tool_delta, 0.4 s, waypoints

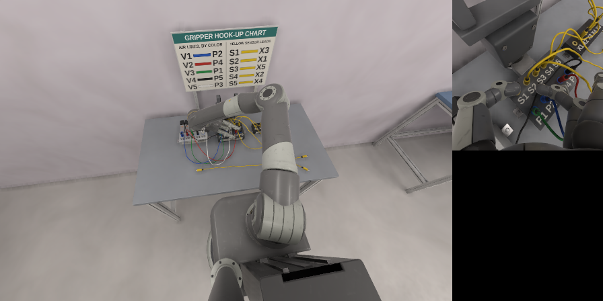R -24 829 701, 46 73 51, 77 -4 -64, 27, tips 0 -25 158, 30 125 157, 0 26 160, -30 125 157. Base. Camera 1763, 0 86 52, 100 0 0

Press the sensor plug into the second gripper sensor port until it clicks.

R516507437498501501497t500499500i500501500m500497500r500500499 B500500500
